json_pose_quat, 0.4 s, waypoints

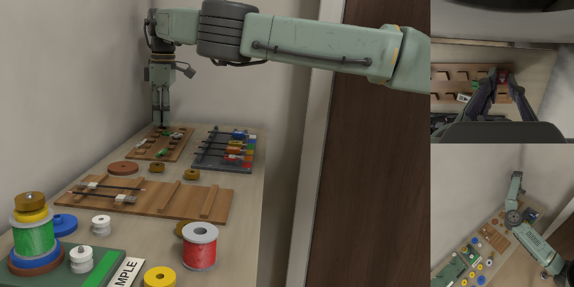R 826 -261 34, 0 0 -100, 20 -98 0, 20. Base. Camera 420 617 276, 27 -91 -30, -96 -29 4
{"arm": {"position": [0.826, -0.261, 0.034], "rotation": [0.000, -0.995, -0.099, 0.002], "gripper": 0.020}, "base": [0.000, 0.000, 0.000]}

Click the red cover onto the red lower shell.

{"arm": {"position": [0.785, -0.231, 0.064], "rotation": [0.000, -0.996, -0.095, 0.002], "gripper": 0.011}}
